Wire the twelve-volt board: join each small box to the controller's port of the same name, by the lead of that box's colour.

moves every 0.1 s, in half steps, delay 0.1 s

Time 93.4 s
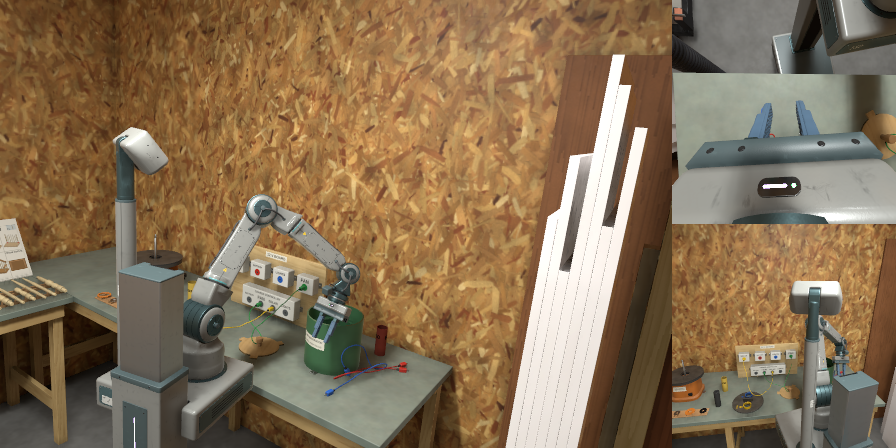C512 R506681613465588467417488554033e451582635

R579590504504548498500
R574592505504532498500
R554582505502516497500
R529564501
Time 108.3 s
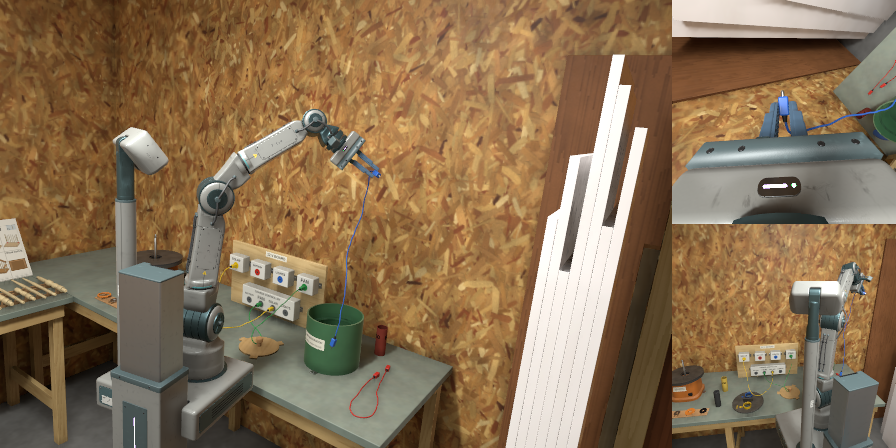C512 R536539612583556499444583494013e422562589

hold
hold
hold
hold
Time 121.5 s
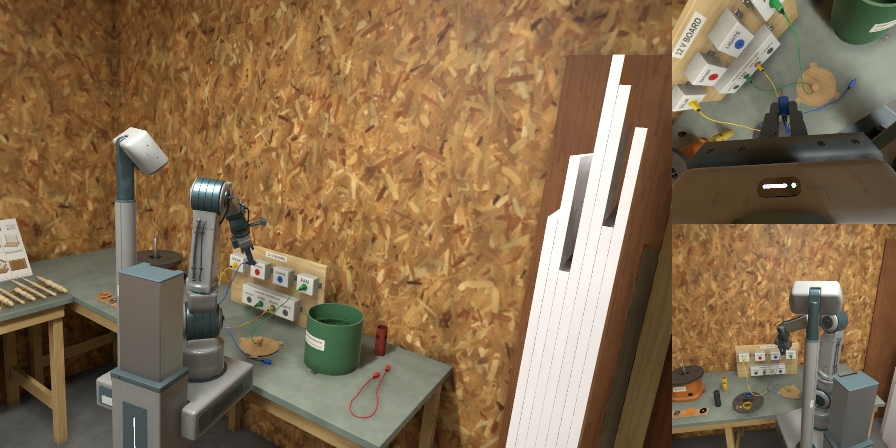C512 R434645691525591534541522412013e419561588

R531620553489460484500
R536622549492462484500
R543622547494464485500
R545622543495466486500
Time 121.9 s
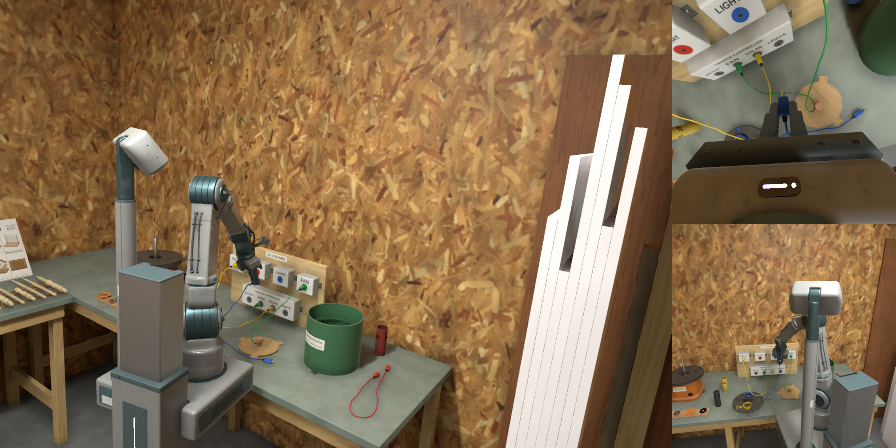C512 R438669702524591534566511426013e412564611

R551622542495470486500
R555620543497474488500
R558610546498482493500
R557596547498492496500
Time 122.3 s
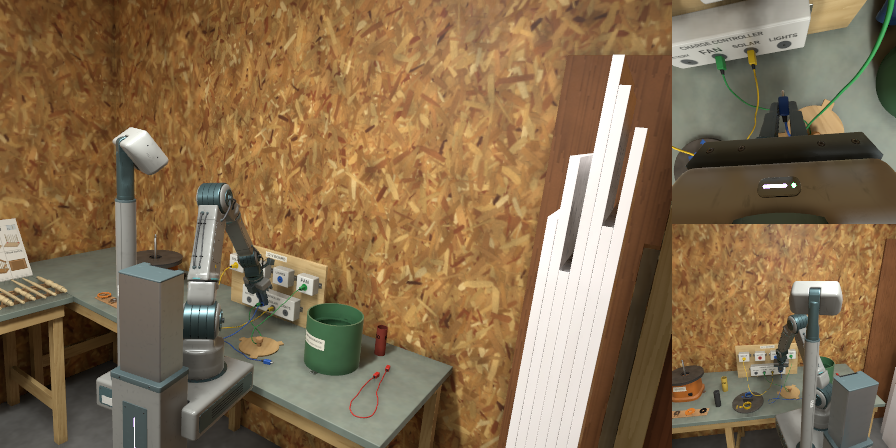C512 R447693710524590536581501442013e412573635

R549568544500498497500
R536542539
R522518524
hold
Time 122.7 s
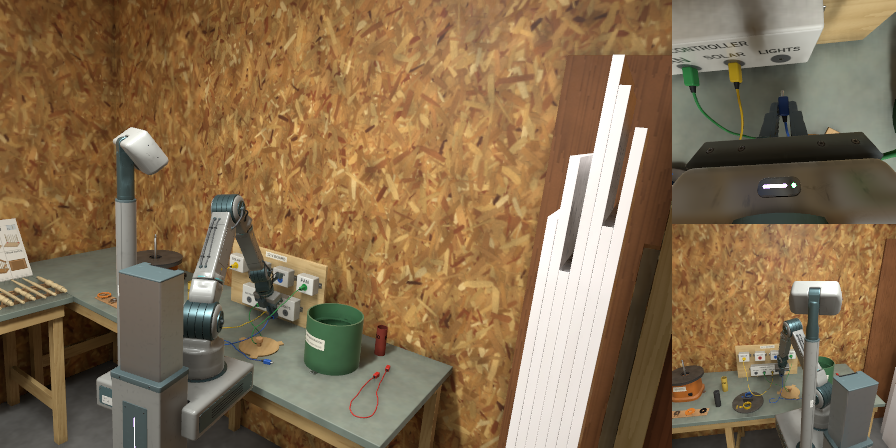C512 R456708719524590536584499445013e419584650

hold
hold
hold
R509498514499500502500
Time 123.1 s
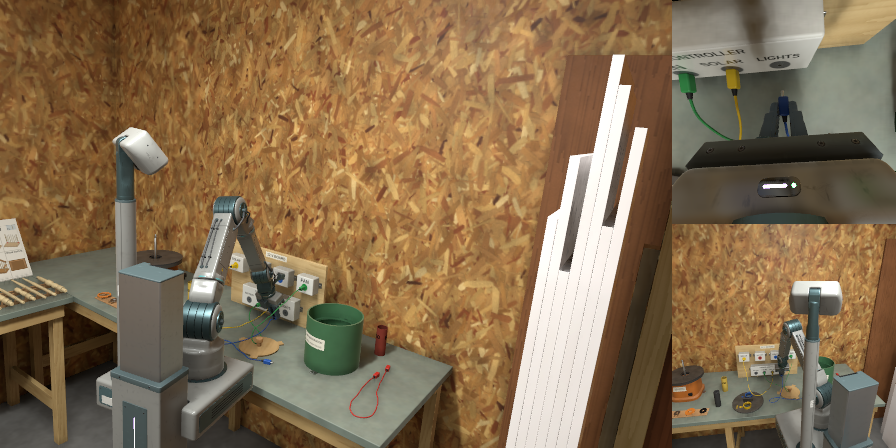C512 R457709720524590536584500445013e420585651

R517496527
R522498534499500502500
R520498530
R518498526
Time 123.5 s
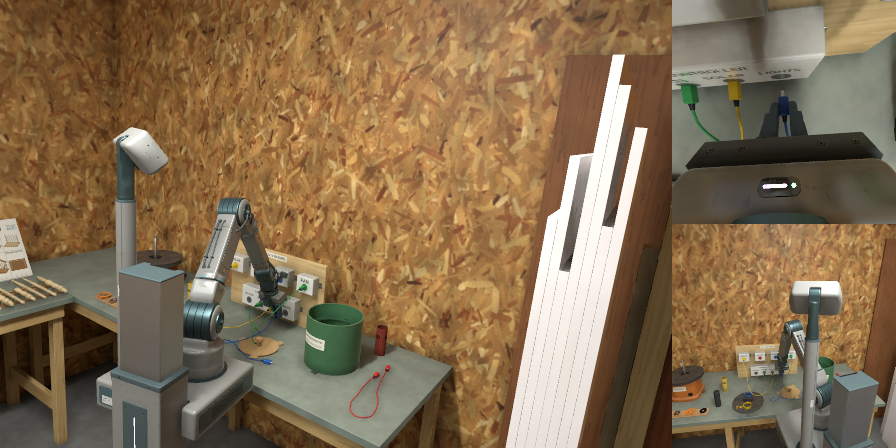C512 R460709725523591535584500445013e425587653

R518500526
R517500527
R519498529
R515498524
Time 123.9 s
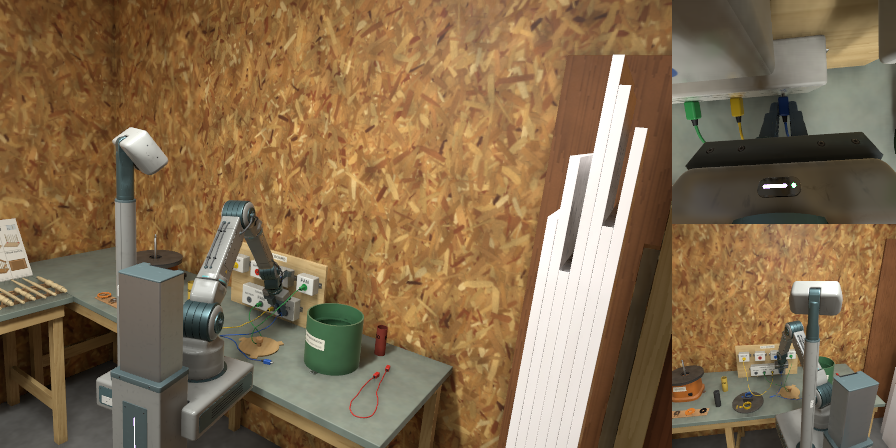C512 R463709729523591535584500445013e427589655

hold
R504498505
R496498495
R496498492
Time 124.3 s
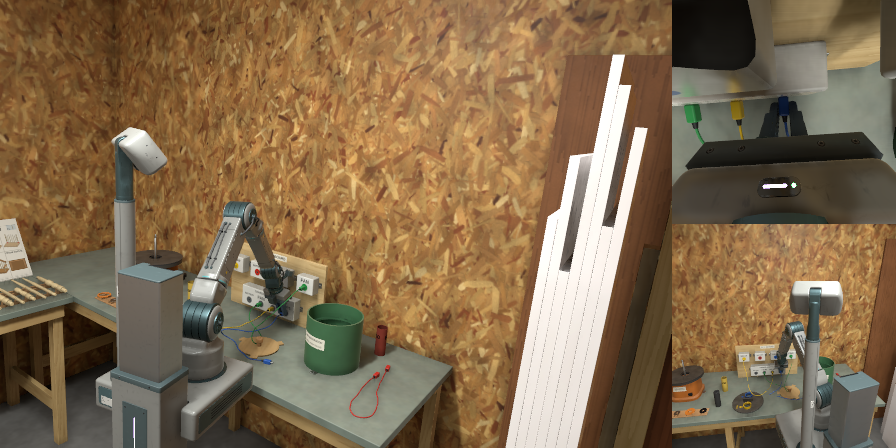C512 R463709729523591534584500445013e427589655

R496498492
hold
hold
R498498496497500500520
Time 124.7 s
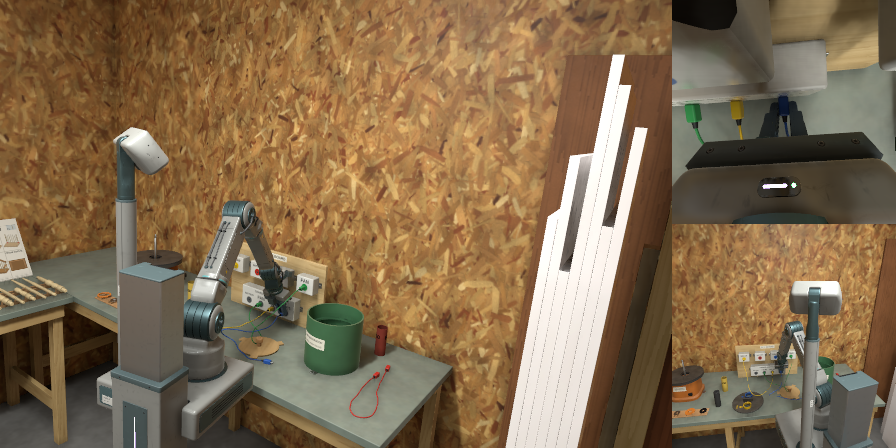C512 R463709729523590536584500445013e427589655

R500498497
R500498500500500500500
R502500501
hold
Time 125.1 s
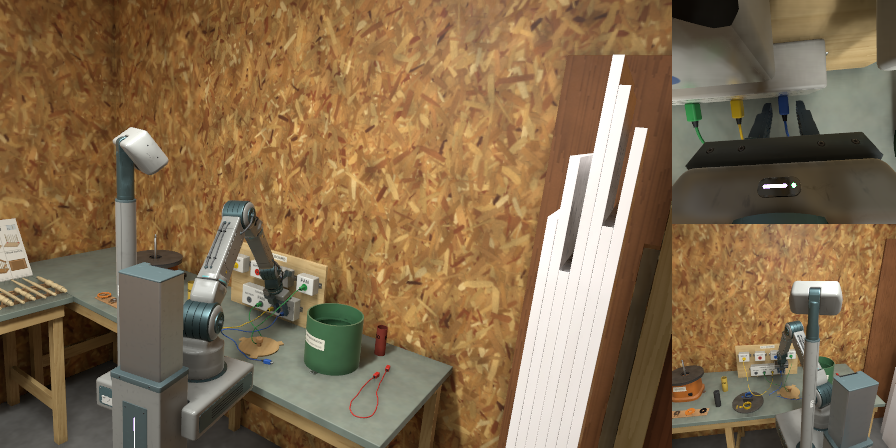C512 R463709729523591536584500445033e427588655

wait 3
R489478492500500500503
R473454483500500500506
R441436479
R414436479500500500503
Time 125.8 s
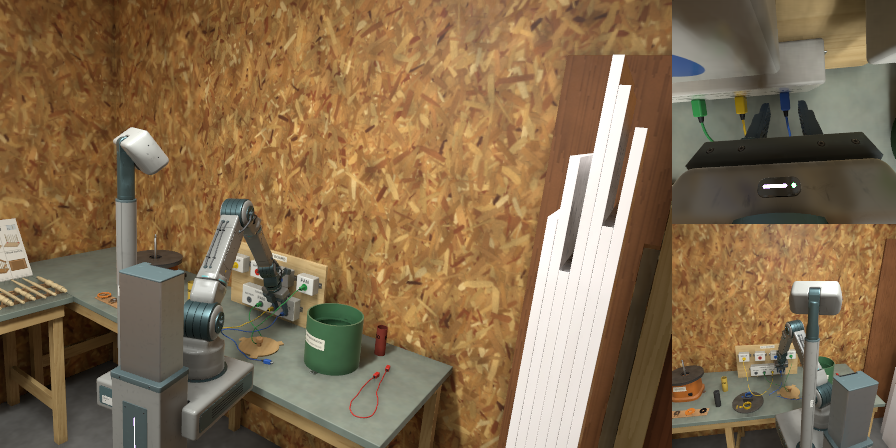C512 R461704728523590536584500445039e425585652

R388446487
R374460492501500498503
R367474498
R366480503501500498500
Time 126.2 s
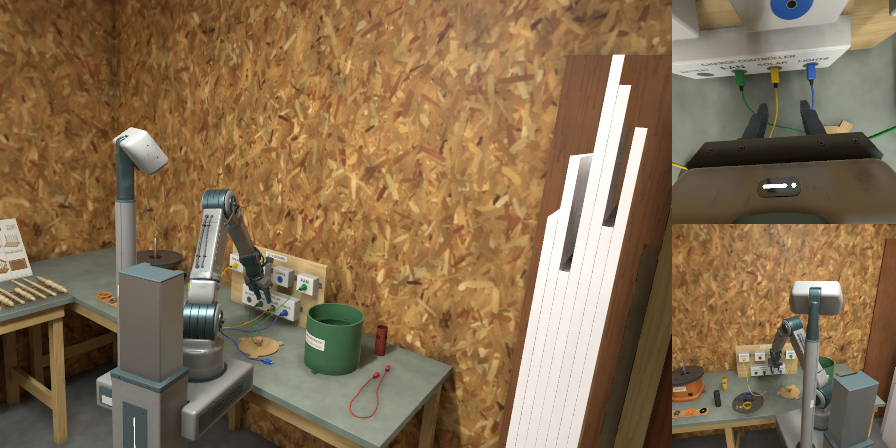C512 R440693725524590536584500445045e410578643

R368482504503500500500
R365484504503500500505
R365486504503500500500
R365486504502500497503
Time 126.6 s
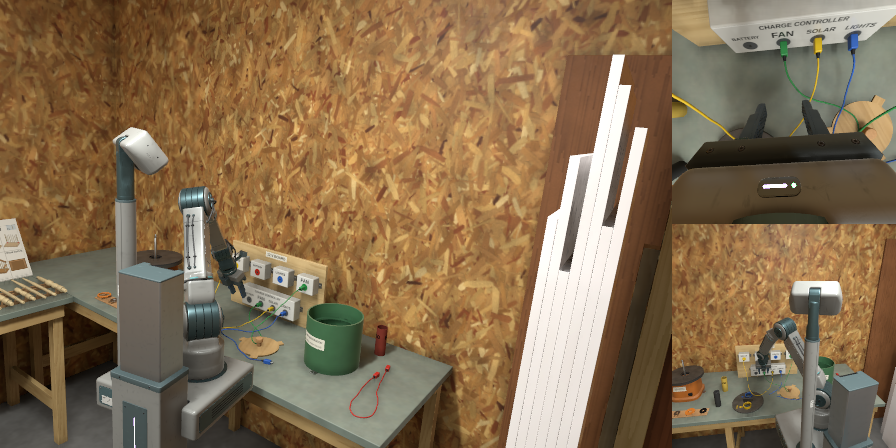C512 R410689725525589538584500445050e389578637

R368486504502500497500
R365484504504500498503
R368484504
R368484504
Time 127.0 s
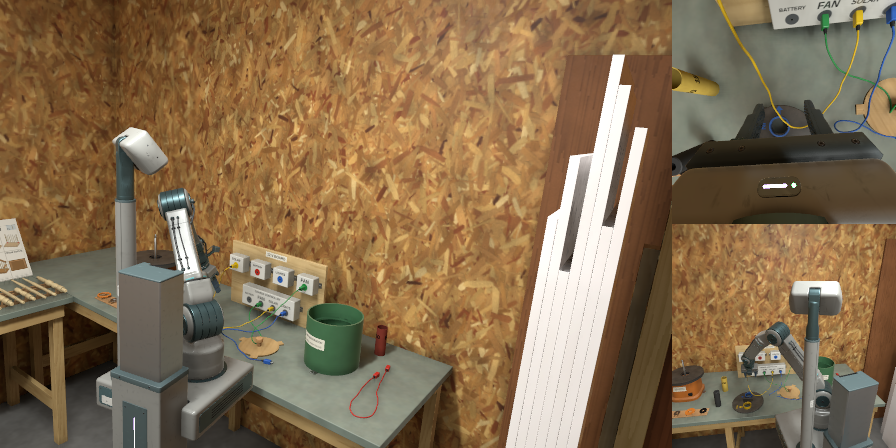C512 R386687726526588539584500445056e378580634

R368484504501500498500
R365486504
R365486504503500500500
R366488506503500500500
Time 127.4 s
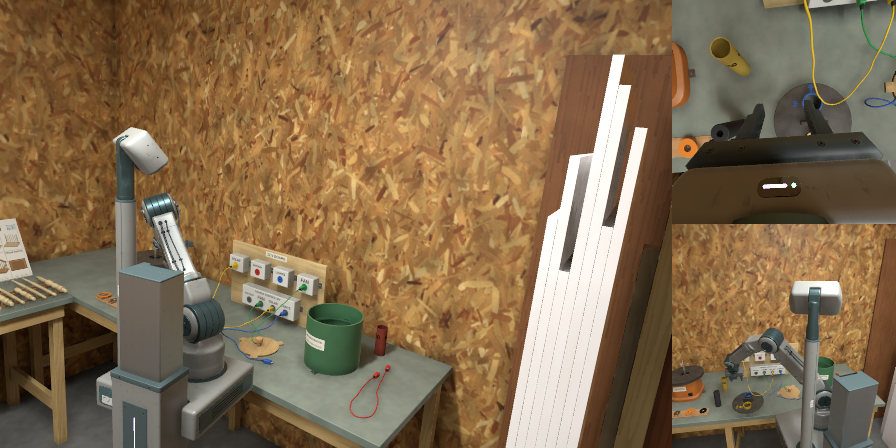C512 R356683727527587540583499445056e364588631

R374492506
R381498509
R412512515
R445522517
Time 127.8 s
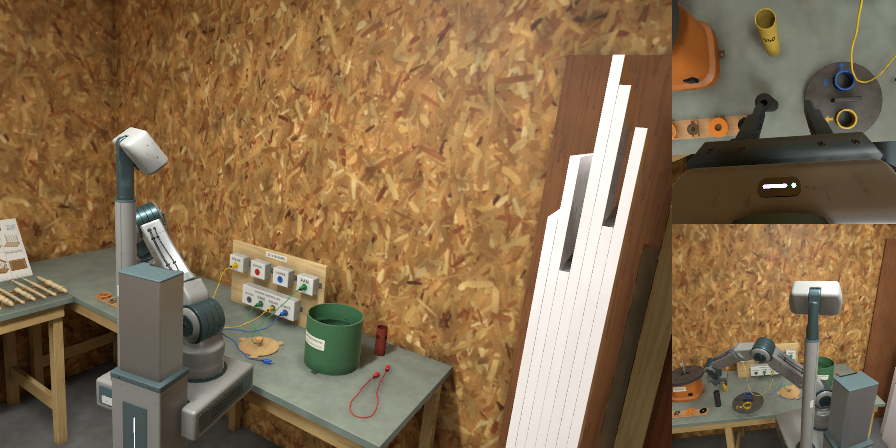C512 R333682728528587541583499445056e356595633

R477518511
R492508504502498501500
hold
hold
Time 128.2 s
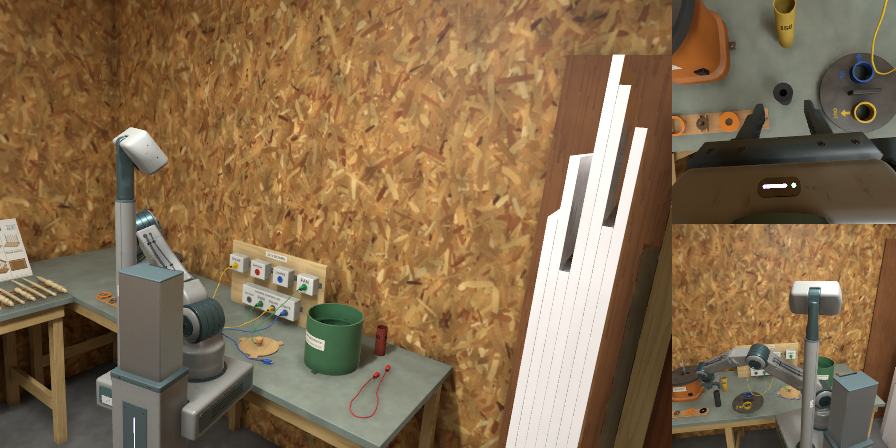C512 R326685731528587542583500445056e352601635

hold
R506516509
R510536517
R517558527
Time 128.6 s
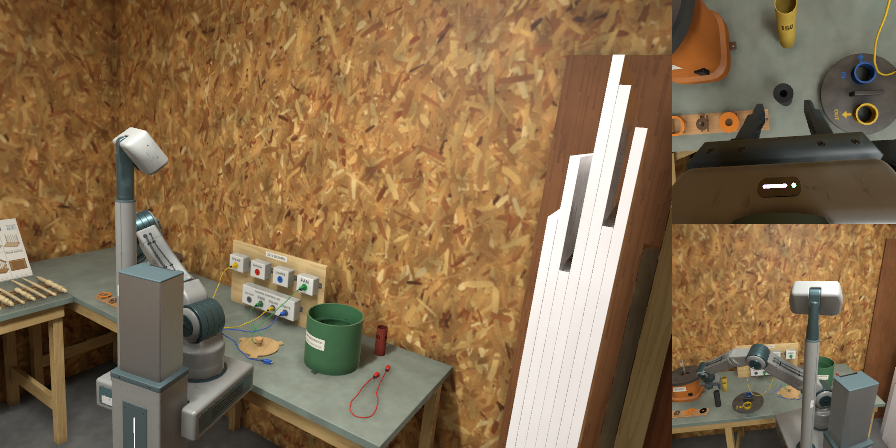C512 R327687732527587542584500445056e352602636

R519568531
R522566531
R519558529
R513540520
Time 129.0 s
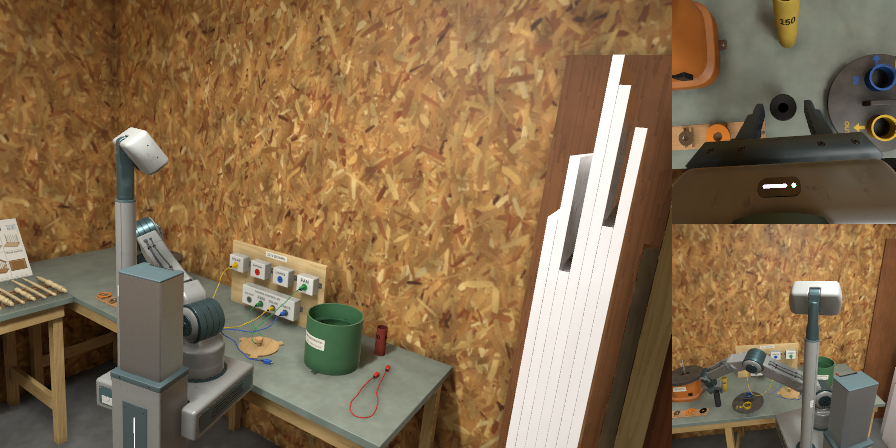C512 R330700738527587542584500445056e350609642

R509526512
R504512505
hold
hold
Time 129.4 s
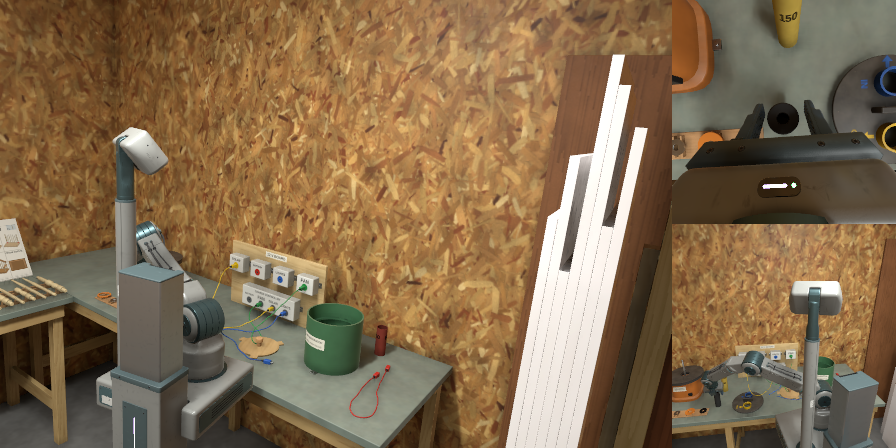C512 R332705740527587542584500445056e350613645

R500498500500500500497
hold
R500500500500500500497
hold
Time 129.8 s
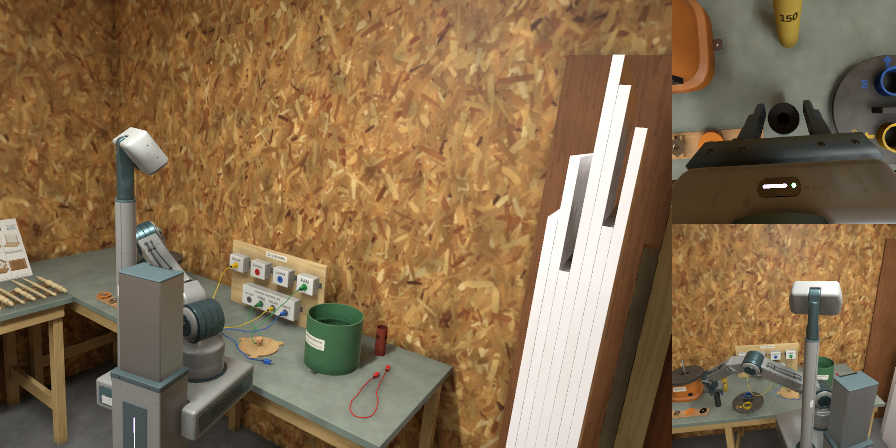C512 R332705740527587542584500445050e350613645

R502500501500500500497
hold
R500498500500500500497
hold
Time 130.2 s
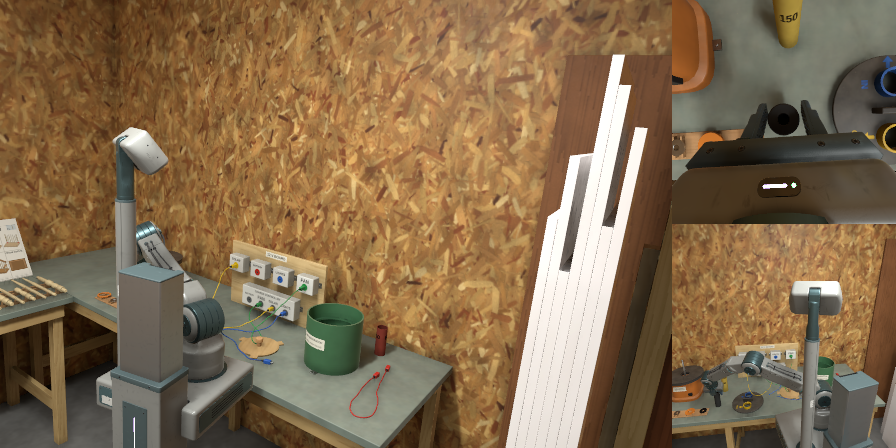C512 R332705740527587542584500445044e350613645

R501498498500500500497
hold
R500500500500500500497
hold
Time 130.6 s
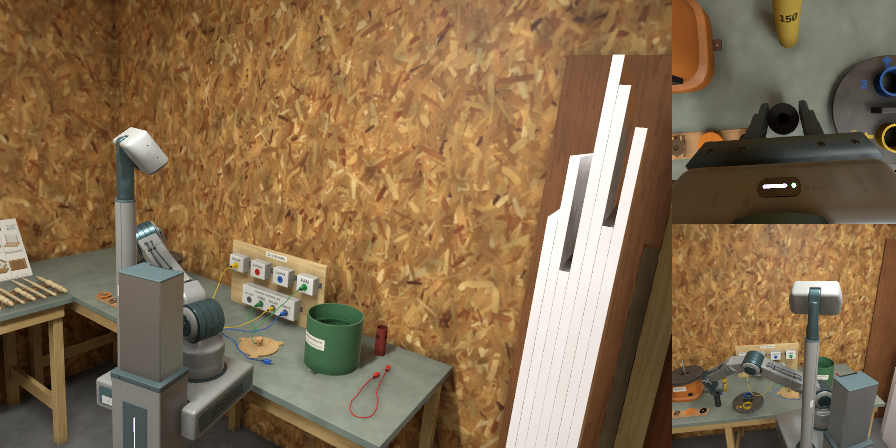C512 R332705740527587542584500445038e350613645

R500500500500500500497
hold
R500500500500500500497
hold
hold
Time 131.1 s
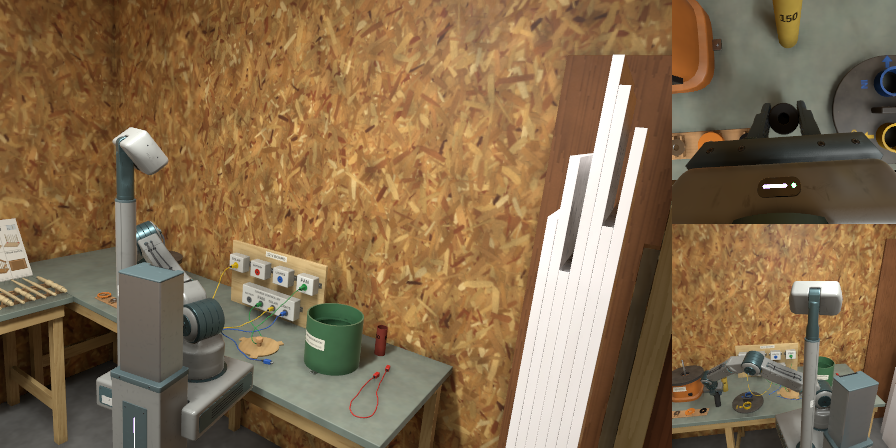C512 R332705740527587542584500445035e350613645

R503478500
R507454498
R519424491
R536410485
R559402477
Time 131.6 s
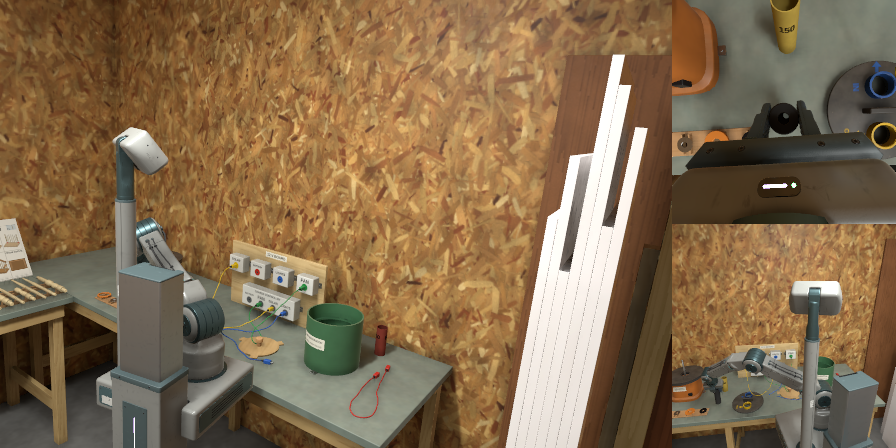C512 R333697739527587542584500445035e352608643

R583406469
R600420462
R611436461
R618450458
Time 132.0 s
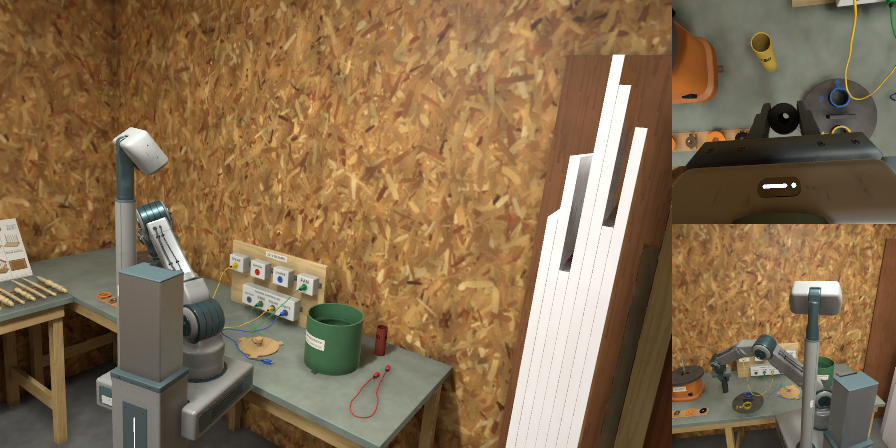C512 R348679734527587542584500446035e363591635

R624460457
R628468458
R629476461
R631482465
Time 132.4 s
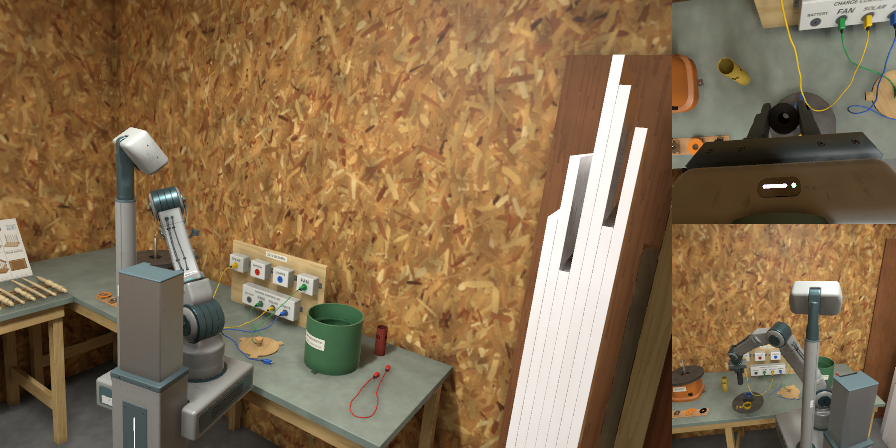C512 R373670725527587542584500446035e377577626

R631488468
R635492473
R634498480
R634504490
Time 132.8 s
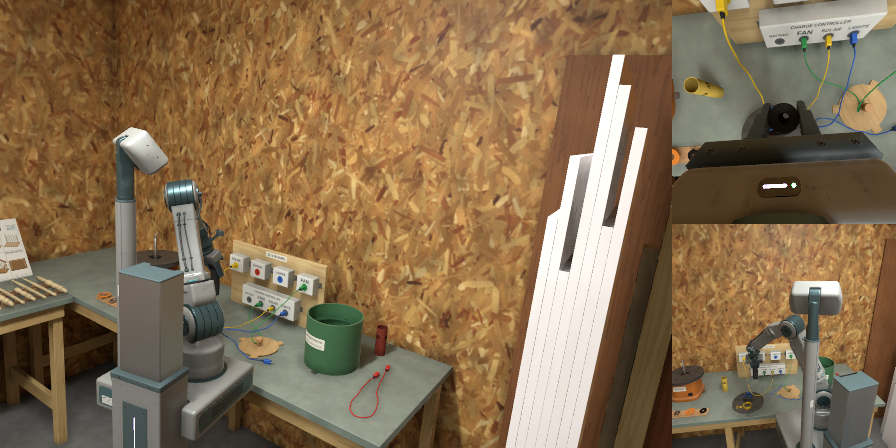C512 R402667718527587542584500446035e394568619

R634508500
R633514512
R629522524
R621534535
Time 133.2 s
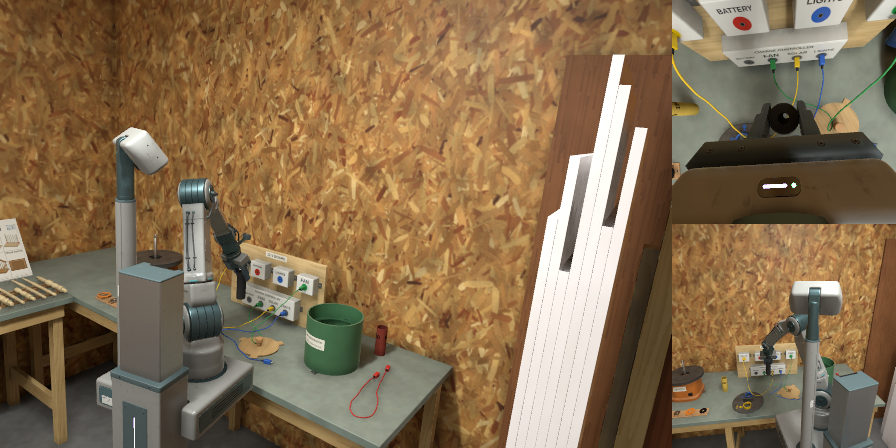C512 R426669718527587542584500446035e401568621

R611544542501500498500
R589552541
R564554538
R537546530
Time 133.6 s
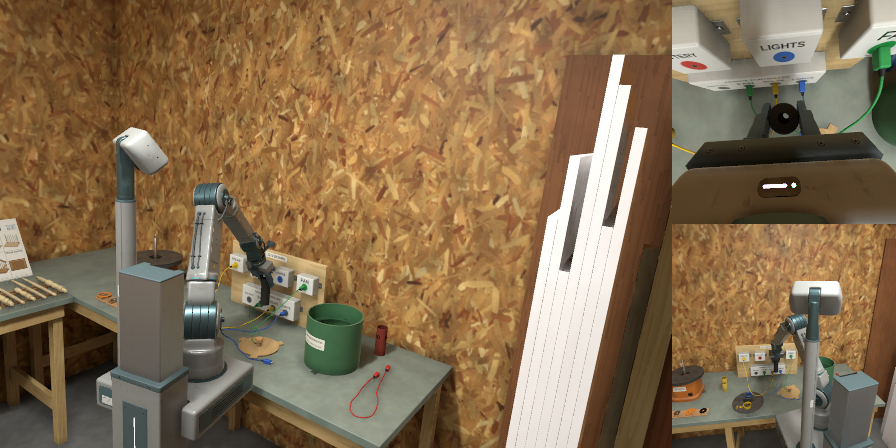C512 R449678726527587542584500445035e410573635

R520534520
R507516508
R500506503
R500498500
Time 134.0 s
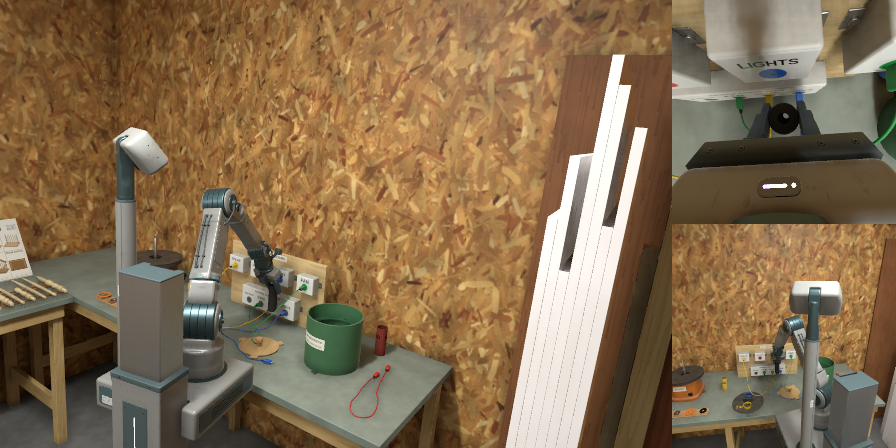C512 R454685730527587542584500446035e413577642

hold
hold
hold
R500514500
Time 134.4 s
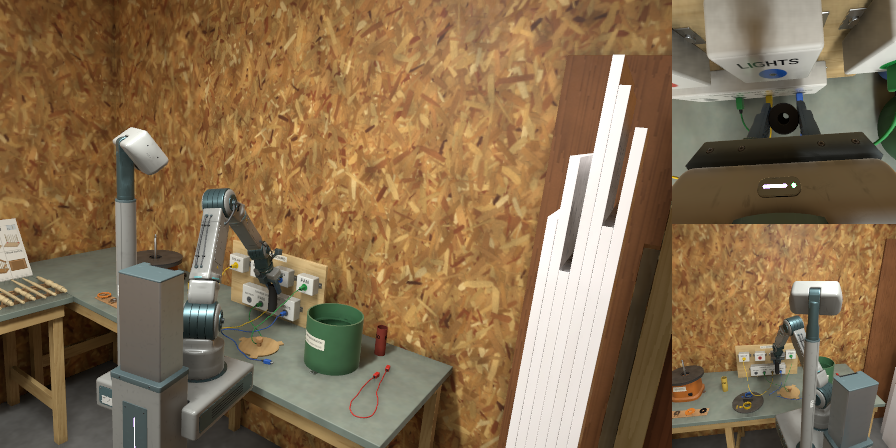C512 R454685730527587542584500446035e413577642

R500530500
R500548500
R498554499
R500556497
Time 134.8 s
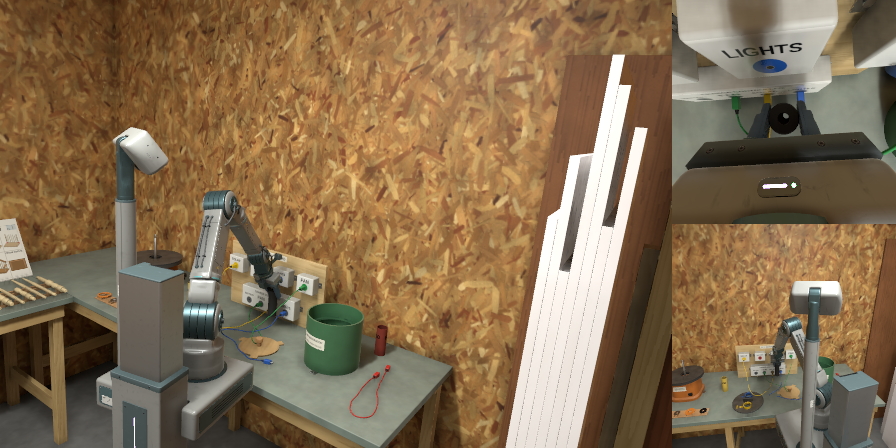C512 R454692730527587542584500445035e413580645

R498552499
R500544500
R500536500
R501526498
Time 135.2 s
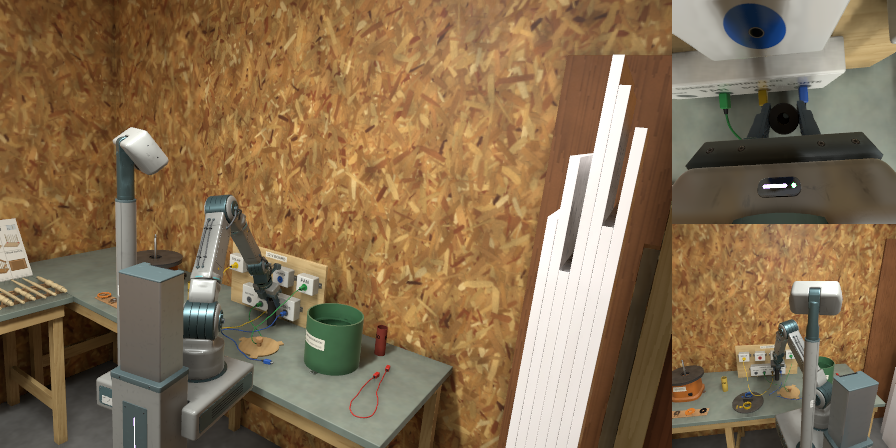C512 R454702730527587542584500446035e413585652

R500516500
hold
R498504499500500500519
hold
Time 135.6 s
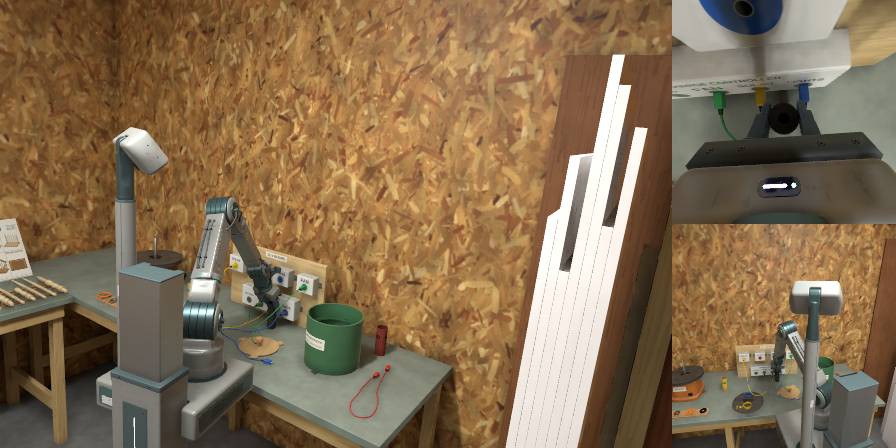C512 R454705730528586542584500445035e413586654

hold
hold
hold
hold
R493478490
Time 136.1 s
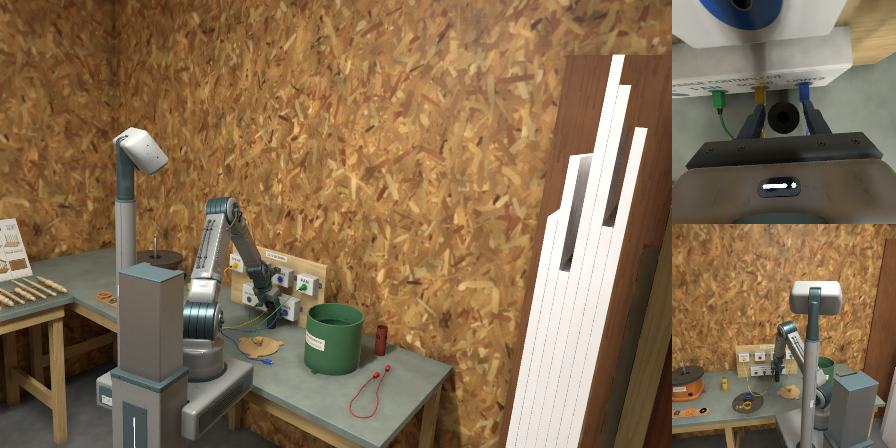C512 R454705730527586542584500445054e413587654

R485452476
R477420461
R480402450
R495394436
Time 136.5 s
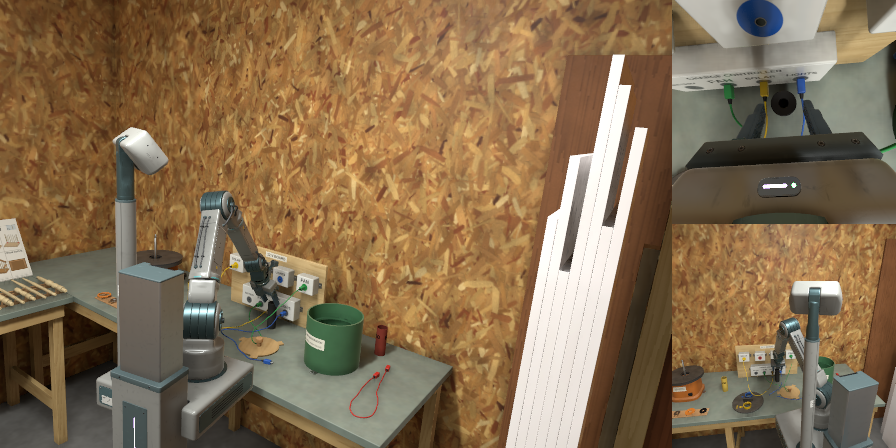C512 R451694725527586542584500446054e411581647

R512396427499502502490
R520404415499512502500
R515416406497524500479
R497444403498538499500
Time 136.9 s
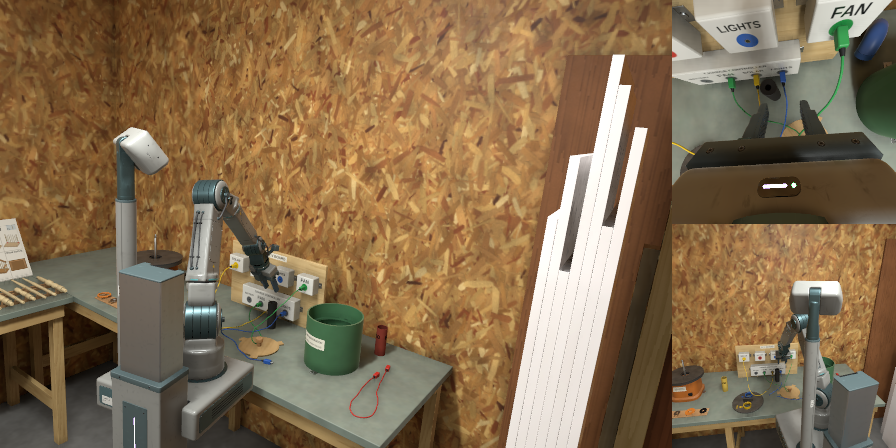C512 R453674710529586541581501441033e410568624

R485472402498548499500e496478418
R480502406500558500500
R480522406500564500500
R484544411498568499500
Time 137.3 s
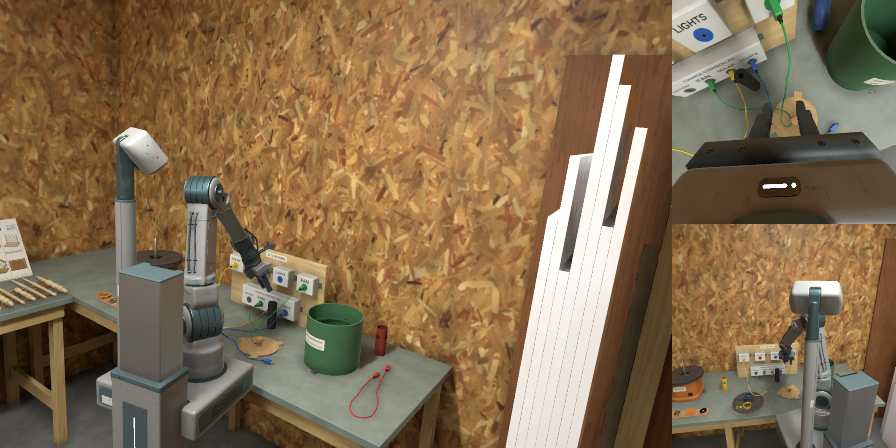C512 R450669690541587529557501418033e409563607

R489558417498568499500
R494570424498568499500
R498574429500568500500
R503580432500568500500
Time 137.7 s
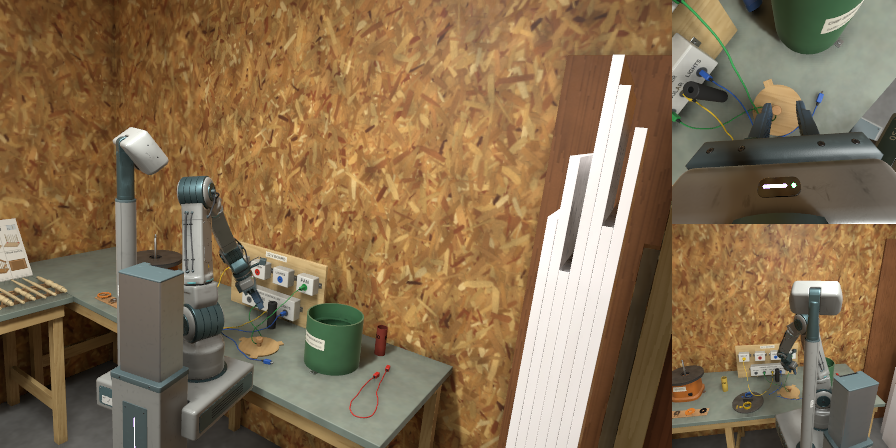C512 R448681673550586507513500401033e403564611

R506586435499566502500
R509592437499558502500
R513594442500550500500
R515584454500534500500
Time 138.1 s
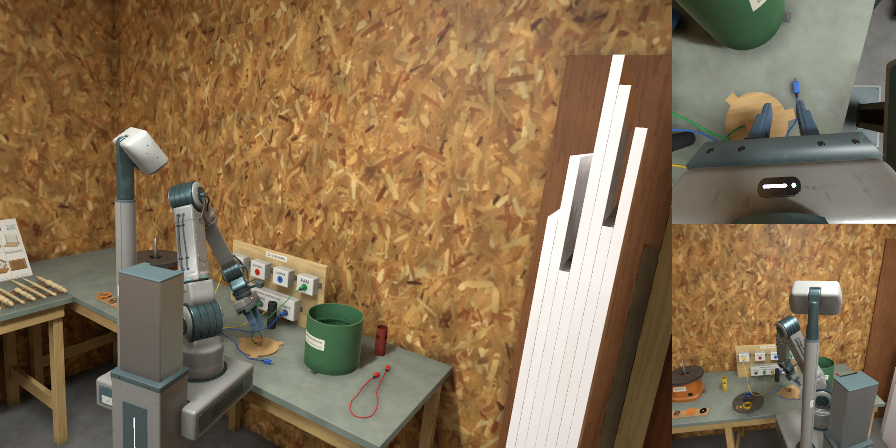C512 R449699660548586485470500405033e391573628

R515564469502518501500
R512538484
hold
R500502500
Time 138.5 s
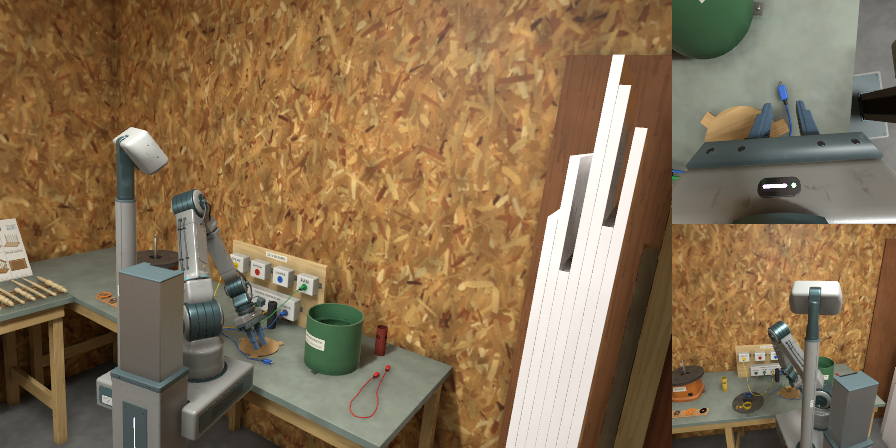C512 R452710654546587479458501409033e389582643

hold
hold
R508512496500498500497
R516526492500496500495
R523538489498494499500
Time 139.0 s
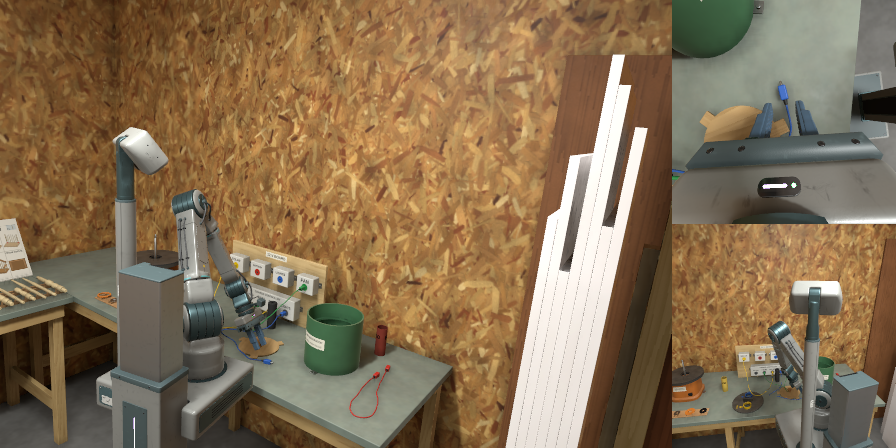C512 R452711654546587480459501409030e389583644

R524542491500494500500
R524540491500496500500
R522536491
R515526494
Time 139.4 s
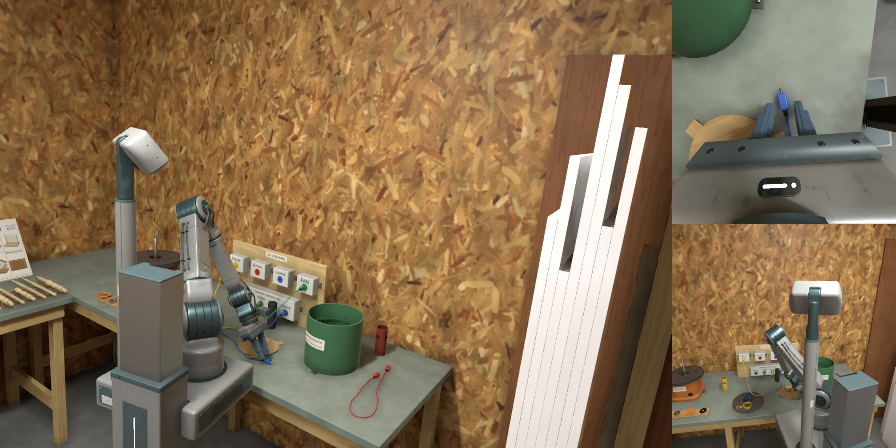C512 R457719652546587481462500407028e390590653

R508516496
R503506500
R501502498
hold
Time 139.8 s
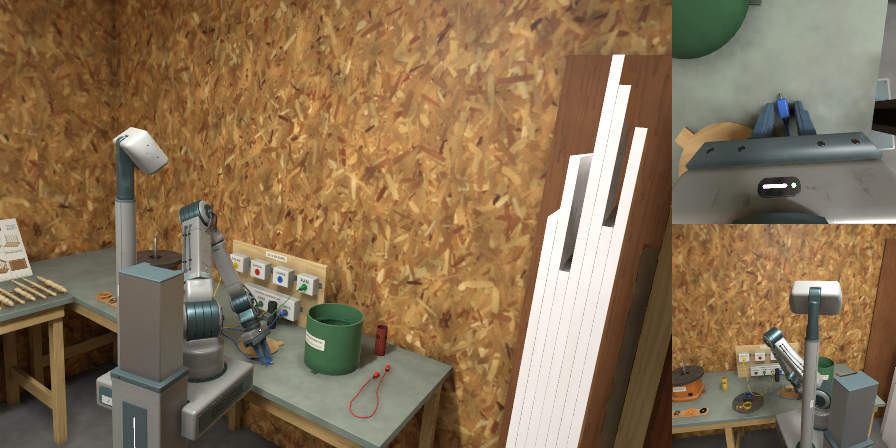C512 R459723651546587481462500407028e391594657

R500500500500500500471
R500500500
hold
hold
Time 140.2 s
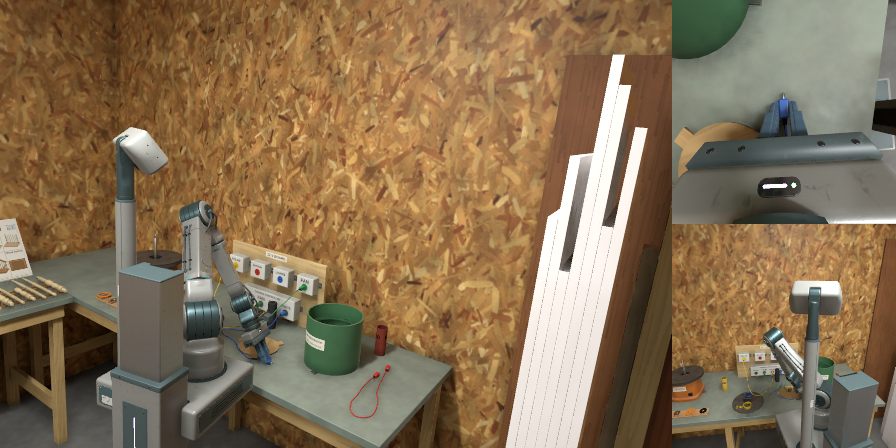C512 R459723651546587481462500407013e391594657

hold
hold
R499476502
R499450504499498502500
R496422515499488502500
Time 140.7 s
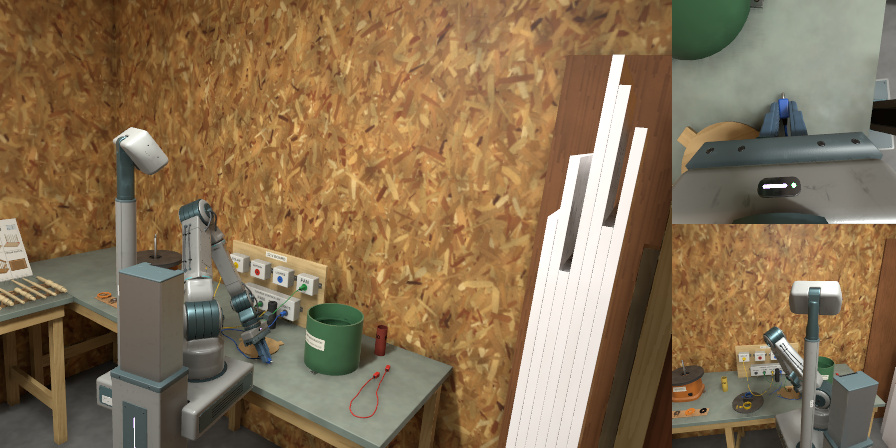C512 R459720652546587481462500407013e391592656

R495408531499476502500
R492402548500462500500
R489406562501452498500
R488420573500446497500
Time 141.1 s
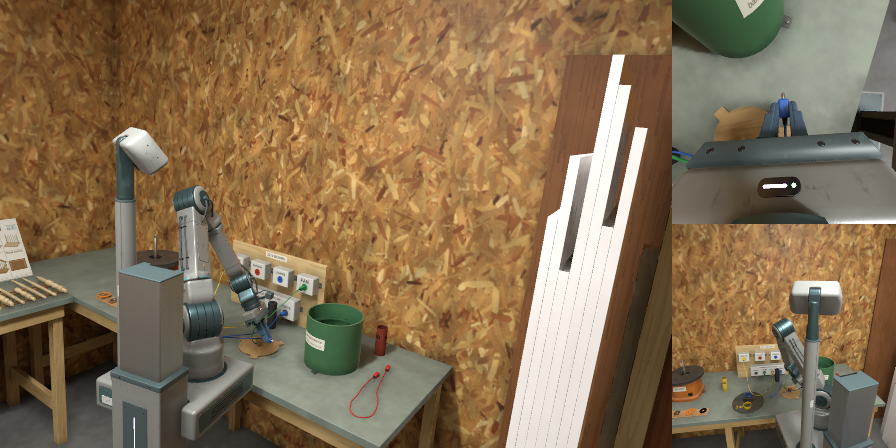C512 R457702659548587490481500402013e392578638

R484432583500444497500
R483446590501442498500
R481458593501442498500
R481468596500442500500
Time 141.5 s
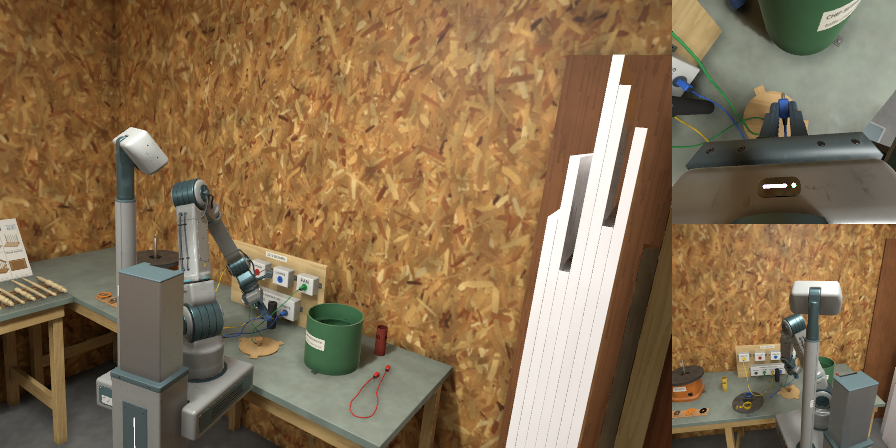C512 R454689675549587510520500402013e395570623

R477470598500440500500
R477468598502440501500
R476466599502442501500
R477462602500446500500
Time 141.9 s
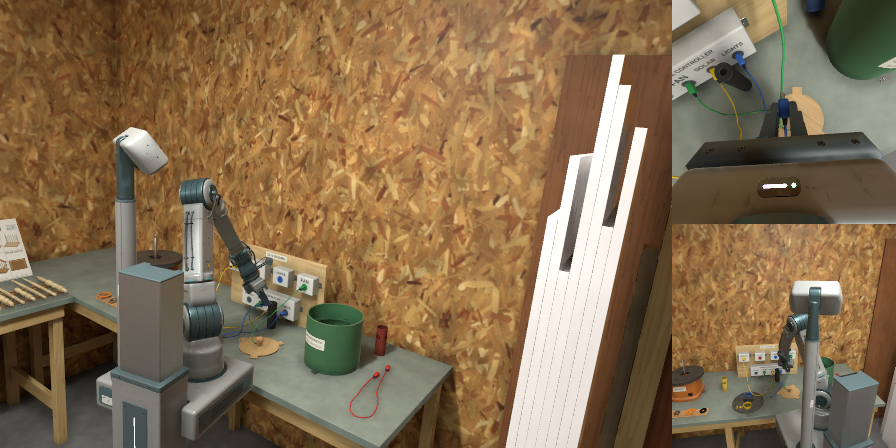C512 R450683695541587529558500418013e402568622

R478458603500448500500
R487460602500458500500
R497468598502468501500
R509486579502482501500
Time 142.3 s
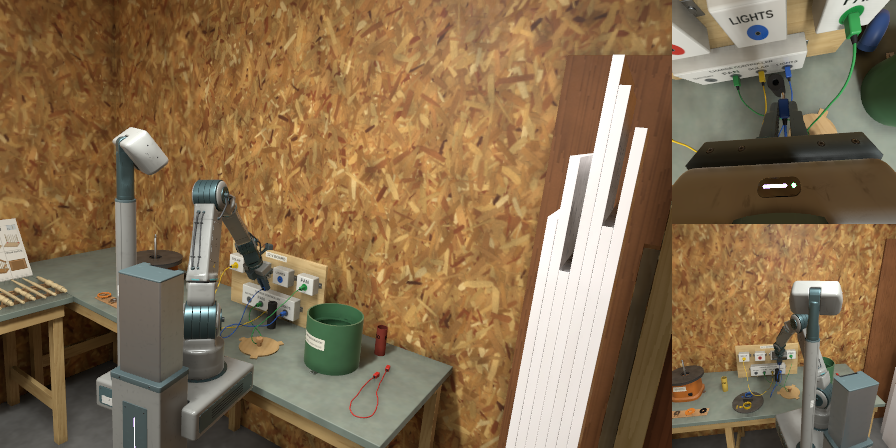C512 R446675716530587540581499441013e410568625

R517496555
R513502527
R506500509
hold
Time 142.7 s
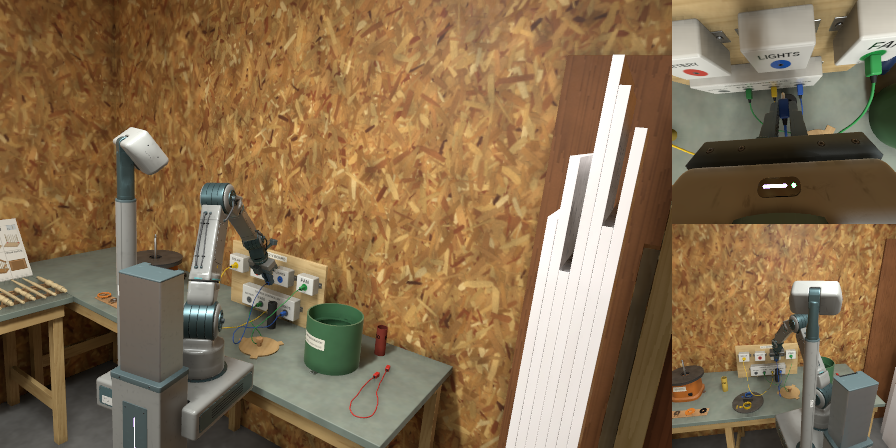C512 R448674726527587542584500445013e414571631

R501500498
hold
hold
hold
R511500518
